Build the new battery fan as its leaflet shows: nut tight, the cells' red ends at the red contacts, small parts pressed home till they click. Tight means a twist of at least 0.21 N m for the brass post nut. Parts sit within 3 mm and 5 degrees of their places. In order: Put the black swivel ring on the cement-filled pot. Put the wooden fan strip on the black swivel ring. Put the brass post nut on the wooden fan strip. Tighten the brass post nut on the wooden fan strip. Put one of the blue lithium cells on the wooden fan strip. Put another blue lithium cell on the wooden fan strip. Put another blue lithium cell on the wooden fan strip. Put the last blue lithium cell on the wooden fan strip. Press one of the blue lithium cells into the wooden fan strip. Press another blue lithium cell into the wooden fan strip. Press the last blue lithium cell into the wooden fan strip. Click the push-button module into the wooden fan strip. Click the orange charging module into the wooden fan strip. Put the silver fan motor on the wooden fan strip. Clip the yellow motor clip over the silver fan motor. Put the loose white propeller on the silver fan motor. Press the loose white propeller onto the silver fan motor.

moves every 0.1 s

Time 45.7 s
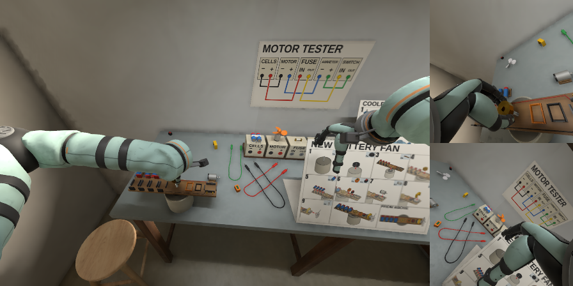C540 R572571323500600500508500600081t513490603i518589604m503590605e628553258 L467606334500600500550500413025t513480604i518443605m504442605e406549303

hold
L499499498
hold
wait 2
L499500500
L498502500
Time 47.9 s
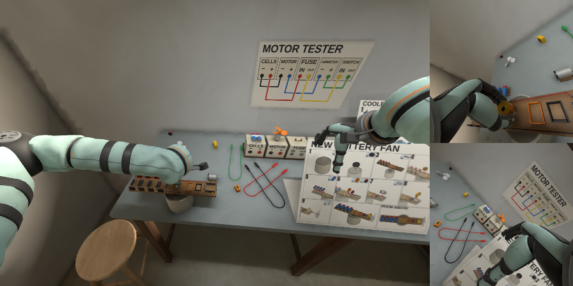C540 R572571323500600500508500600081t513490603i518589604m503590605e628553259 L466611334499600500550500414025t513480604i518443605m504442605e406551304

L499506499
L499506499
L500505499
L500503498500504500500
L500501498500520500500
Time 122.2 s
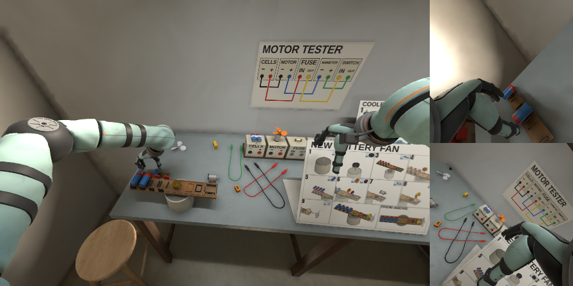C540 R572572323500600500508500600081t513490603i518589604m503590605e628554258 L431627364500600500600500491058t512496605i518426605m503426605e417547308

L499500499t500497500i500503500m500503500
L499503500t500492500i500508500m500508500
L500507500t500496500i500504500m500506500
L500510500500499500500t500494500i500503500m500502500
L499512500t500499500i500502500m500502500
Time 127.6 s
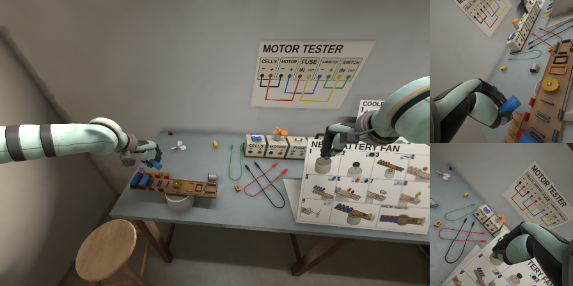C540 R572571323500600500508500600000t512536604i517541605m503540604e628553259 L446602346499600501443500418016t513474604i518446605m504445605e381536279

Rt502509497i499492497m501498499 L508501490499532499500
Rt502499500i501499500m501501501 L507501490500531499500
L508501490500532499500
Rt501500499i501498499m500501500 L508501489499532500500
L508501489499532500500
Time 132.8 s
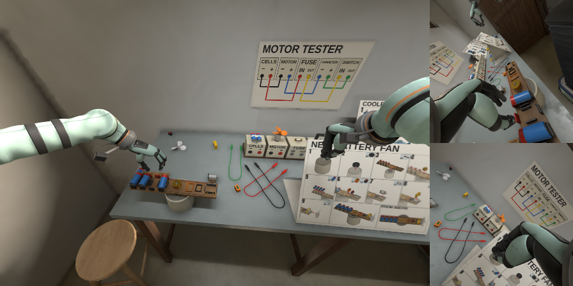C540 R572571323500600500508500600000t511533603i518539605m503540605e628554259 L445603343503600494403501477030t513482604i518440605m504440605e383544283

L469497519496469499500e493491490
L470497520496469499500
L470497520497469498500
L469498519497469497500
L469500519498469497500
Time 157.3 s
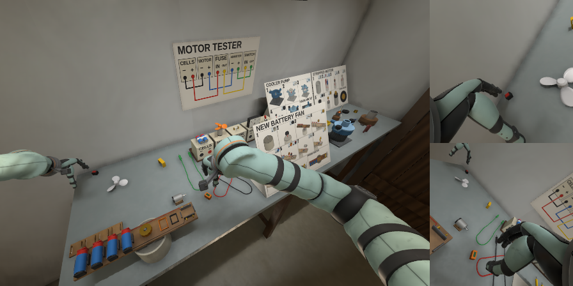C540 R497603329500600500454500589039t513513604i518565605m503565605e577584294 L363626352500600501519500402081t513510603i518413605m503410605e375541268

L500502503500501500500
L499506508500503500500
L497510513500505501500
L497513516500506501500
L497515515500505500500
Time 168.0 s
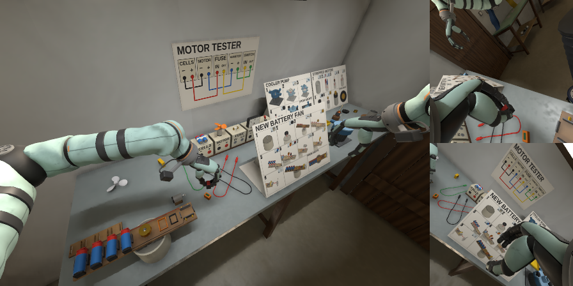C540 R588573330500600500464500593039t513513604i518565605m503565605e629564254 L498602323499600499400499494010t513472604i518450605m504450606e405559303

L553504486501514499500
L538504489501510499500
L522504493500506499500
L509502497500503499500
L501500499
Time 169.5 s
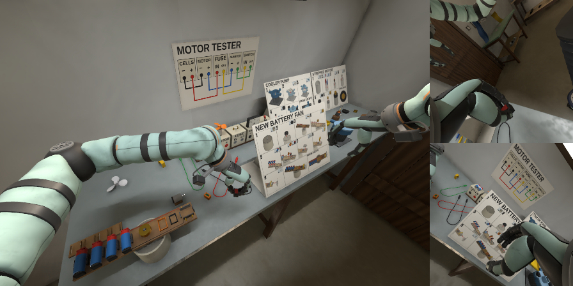C540 R588572330500600500464500593039t513513604i518565605m503565605e629564254 L516605318500600500401500511010t513472604i518450605m504450606e422563309

Li499512496m500509496 B500500504
B498498515
B497496529
B496494542
B495493552
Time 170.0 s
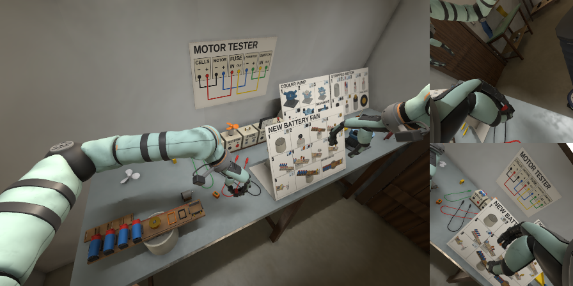C540 R588572330500600500464500593039t513513604i518565605m503565605e629564254 L516605318500600500401500511010t513472604i518450605m503451606e422563309

B494492561
B493491568
B493490572
B493490573
B493491571
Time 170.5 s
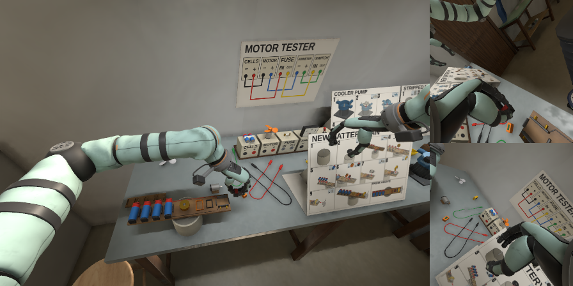C540 R588572330500600500464500593039t513513604i518565605m503565605e629564254 L516605318500600500401500511010t513472604i518450605m503451606e422563309

B493491566
B494492559
R499498499 B495493550
B496495538
B497497525
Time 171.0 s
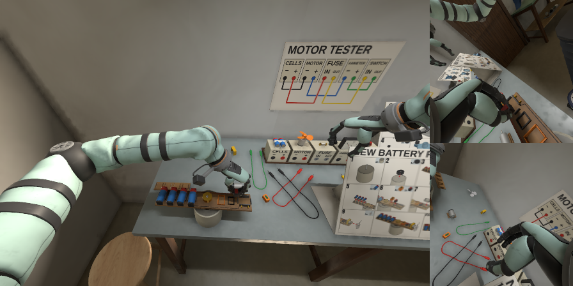C540 R588572330500600500464500593039t513513604i518565605m503565605e629564253 L516605319500600500401500511010t513472604i518450605m503451606e423563310

B499498512
hold
hold
hold
hold
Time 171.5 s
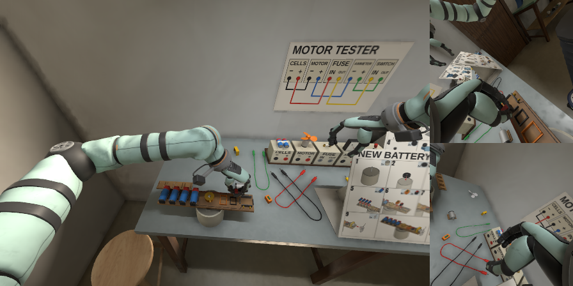C540 R588572330500600500464500593039t513513604i518565605m503565605e629564254 L516605318500600500401500511010t513472604i518450605m503451606e422563309

hold
hold
hold
hold
L498503499500501500500
L497508499499501500500
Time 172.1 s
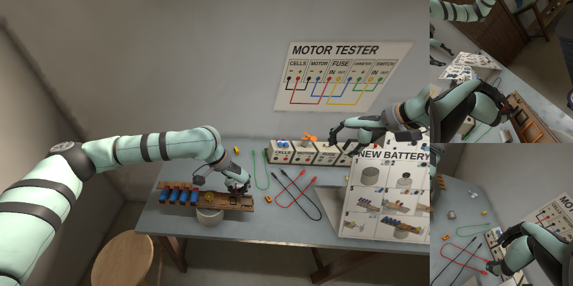C540 R588572330500600500464500593039t513513604i518565605m503565605e629564254 L516606319500600500401500512010t513472604i518450605m503451606e422563309

L495512499499502500500
L495515499499502500500
L496511499
L498505498
L499501498500501500500
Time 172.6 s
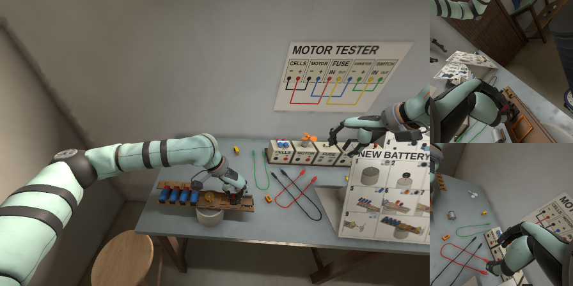C540 R588572330500600500464500593039t513513604i518565605m503565605e629564254 L515612318499600498401500514010t513472604i518450605m503451606e421568308

hold
L499499499
hold
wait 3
L499500499500499499500
L499502499500498499500
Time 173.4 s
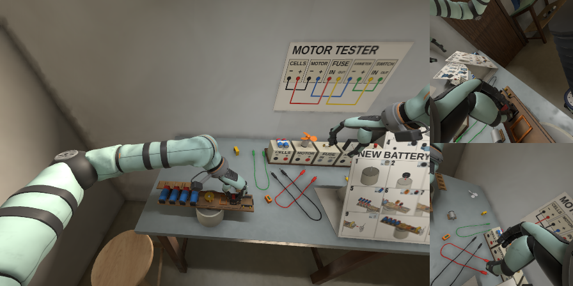C540 R588572330500600500464500593039t513513604i518565605m503565605e629564254 L515613318500600498401500514010t513472604i518450605m503451606e421568308

L498503500
L498503499
L499501499
Lt502482493i498513494m501509495
hold
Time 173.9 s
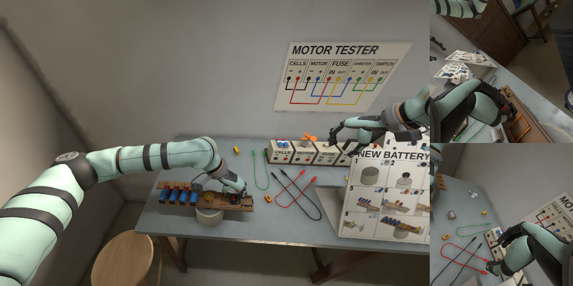C540 R588572330500600500464500593039t513513604i518565605m503565605e629564254 L515615318500600498401500513010t513473604i517450605m504451605e421569308

hold
Li500512496
hold
hold
L498501499t502477491i500515494m500510496
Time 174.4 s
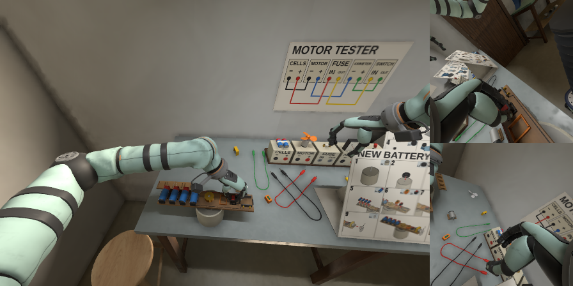C540 R588572330500600500464500593039t513513604i518565605m503565605e629564254 L515615318500600498401501513010t513473604i517450605m504451605e421569308

L498503499
L498504499
L498506499i499516493m500510495
L498508499t503476490
L498508500
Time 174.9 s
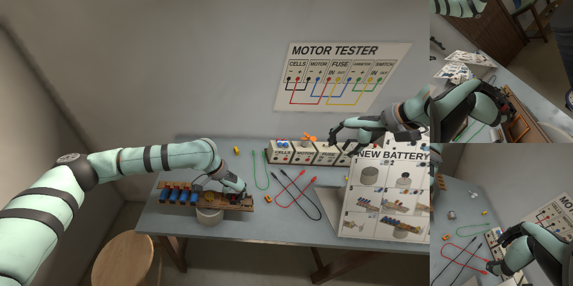C540 R588572331500600500464500593039t513513604i518565605m503565605e629564255 L515616319501600498401501513009t513473604i520451605m503451604e421570308

L498508500i497515494m501508497
hold
hold
L498507500
L498504500
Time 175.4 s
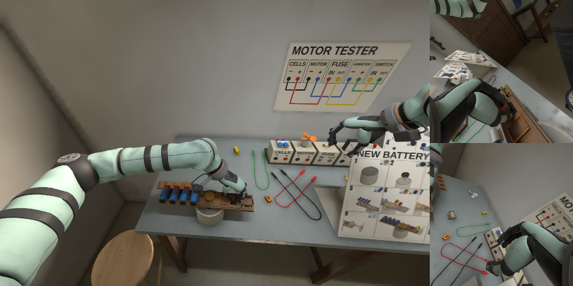C540 R588572331500600500464500593039t513513604i518565605m503565605e629564255 L515616319501600498401501513009t513472604i518451605m504451605e421570308

L498501500
L498498500
L498495499
hold
hold
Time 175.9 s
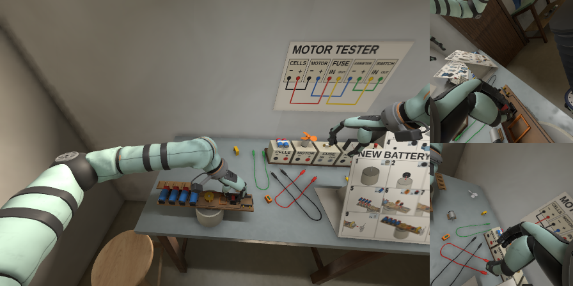C540 R588572330500600500464500593039t513513604i518565605m503565605e629564254 L515615318500600498401500513009t513472604i518450605m504450605e421569307

hold
hold
L499497499
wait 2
Lt501482493i499512495m500507497
L499498499t500494498i500504499m500503499
Lt500501500i500499500m500499500
R498499499 Lt500501500i500499500m500499500
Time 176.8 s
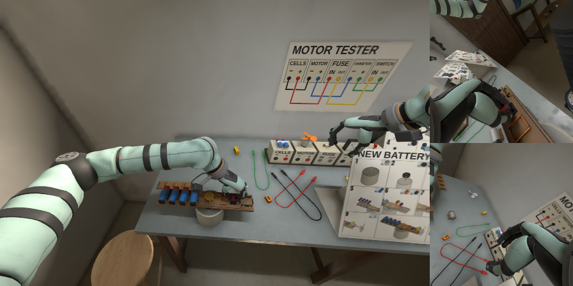C540 R588572330500600500464500593039t513513604i518565605m503565605e629564254 L515615318500600498401501513013t513474604i518449606m504449606e421569308

R493504499 L499494499t500502500i500498500m500498500
R485511500 L498489499t500502500i500498500m500498500
R475521501 L495483499500499500500t500504500i500495500m500495500
R465529502 L490480500500496500500t500503500
R460534502e486527516 L476482503500490500500m500497499
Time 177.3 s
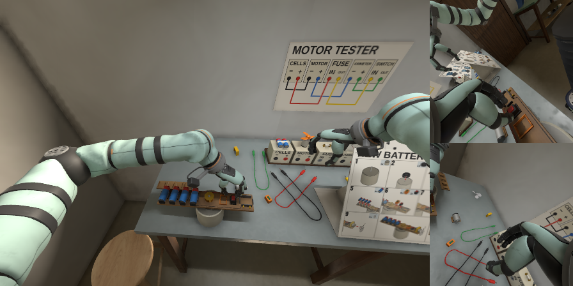C540 R575584332500600500464501593039t513513604i518565605m503565605e626570257 L512607319500600498400500508021t513478604i518444606m504444606e419565308

R459536502e482531517 L461487505500484500500
R457537502 L450492506500479500500i499500500
R459536501 L444495507500476500500
R466536500 L442497507500475501500
R474535500 L443497507500475501500
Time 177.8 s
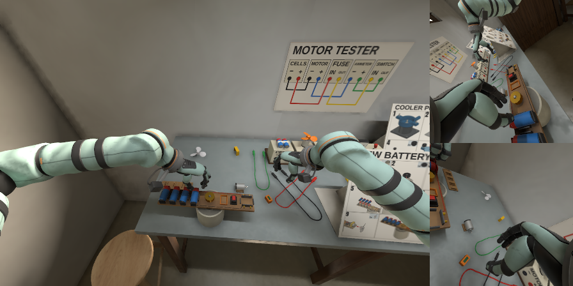C540 R555605333500600499464501593039t513513604i518565605m503565605e617585265 L483604323501600499406501465022t513478604i517444606m504444605e394557295

R486534500 L444497508500475501500
R496533500e490526490 L444497508500475501500t500499500
R500533499 L443497509500475501500
R500530498 L443497510500476501500
R500522499 L445497509500477501500
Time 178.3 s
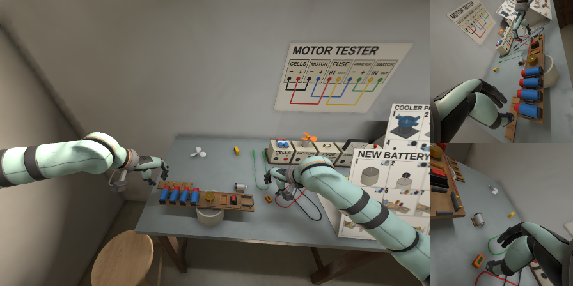C540 R553624333500600499464501593039t513513604i518565605m503565605e611598261 L451603329501600500433500426021t513477604i517444606m504444605e376547274

R501513500 L449496507500478501500
R500506499 L463497503500483501500
L478498500501489501500
L490499499
R501498499 L498498499
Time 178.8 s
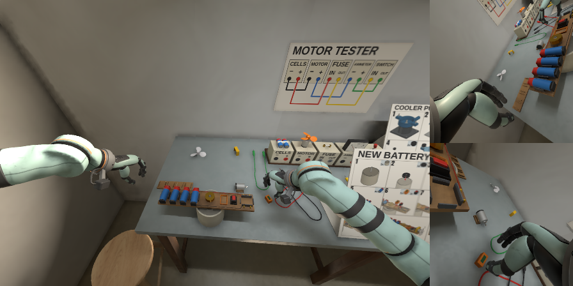C540 R553626334500600500464500593039t513513604i518565605m503565605e611600260 L437603331500600501451501413021t513477604i517444606m504444605e372541262

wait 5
L501499498
hold
L501498499
hold
hold
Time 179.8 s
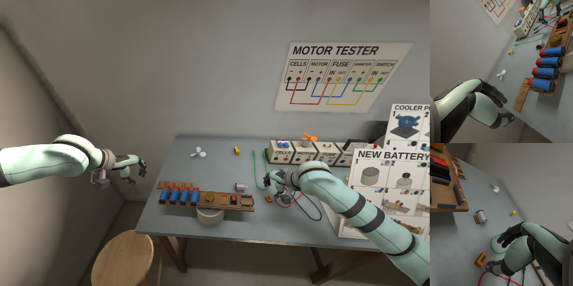C540 R553626333500600500464500593039t513513604i518565605m503565605e611600260 L437603331500600500451500413021t513477604i517444606m504444605e372541262

R501504499
R501511499
R501517499501501500500
R501522499
R501521499500501500500
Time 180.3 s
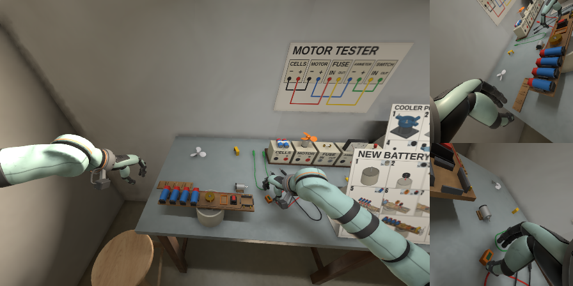C540 R553634334500600500465500594039t513513604i518565605m503565605e609603257 L437603331500600500451500413021t513477604i517444606m504444605e372541262

R501517499
R500511499
R500507499
hold
hold
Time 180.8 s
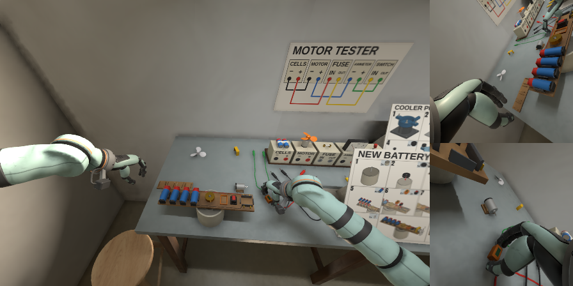C540 R553640334500600500465500594039t513513604i518565605m503565605e608606255 L437603331500600500451500413021t513477604i517444606m504444605e372541262

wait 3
R500499499t500505500i500495500m500495500
R500500500t500511500i500489500m500489500
Rt500512500i500488500m500489500
Rt500511500i500494500m500490500
Rt500502499i500498499m500500499
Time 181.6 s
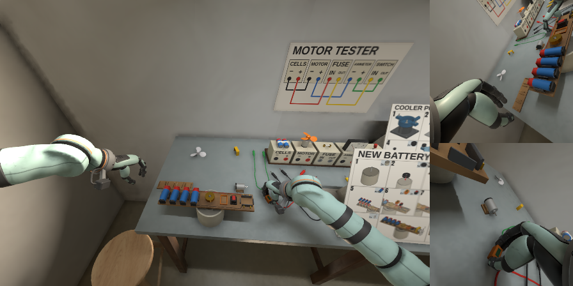C540 R553641334500600500465500594024t513520605i518556606m503557605e608606255 L437603331500600500451500413021t513477604i517444606m504444605e372541262

Rt501509497i499494498m501499499
Rt501516495i499490497m501496498
Rt502519494i499488496m501494498
R501497499i499487496m500493498
R501493499t502518495
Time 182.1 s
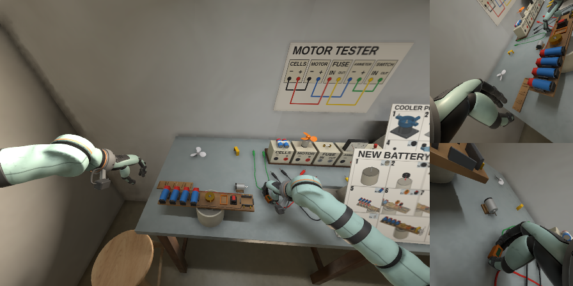C540 R553640334500600500465500594022t513522604i517556605m504557605e608606255 L437603331500600500451500413021t513477604i517444606m504444605e372541262

R500485499
R500478499
R501471499
R500464499
R500462499
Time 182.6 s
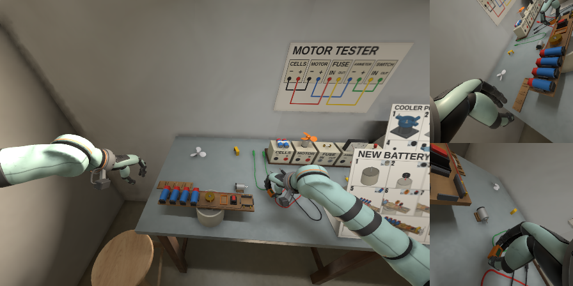C540 R553628334500600500465500594022t513522604i517556605m503556605e611600259 L437603331500600500451500413021t513477604i517444606m504444605e372541262

R501461499
R500461499e504483514
R498462499
R491466496500503500500
R480472493500506500500
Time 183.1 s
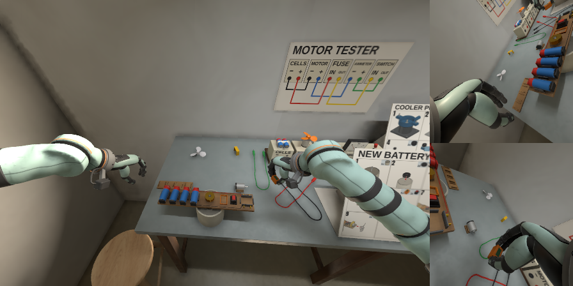C540 R551607333500600500467500595022t513522604i517556605m503556605e613590267 L437602331500600500451500413021t513477604i517444606m504444605e372541262

R464483488500510500500
R450491484500513500500 L500499499
R444496482500515500500e459495537
R443499481500516501500e452494537
R444502481500515501500e449490534
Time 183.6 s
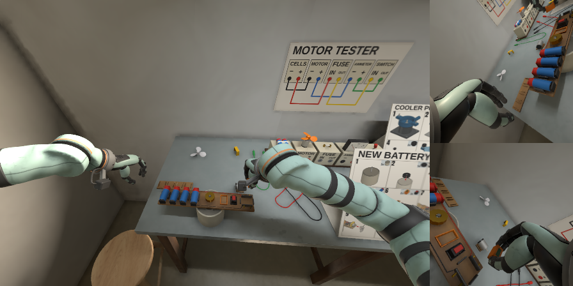C540 R525603325500600500492500600022t513522604i517556605m503556605e595585285 L437603331500600500451500413021t513477604i517444606m504444605e372541262

R449504483500514500500t500518495e449486529
R462502486500511501500e461487520
R477501491500507501500e475491511
R490500495
R499498498500501501500
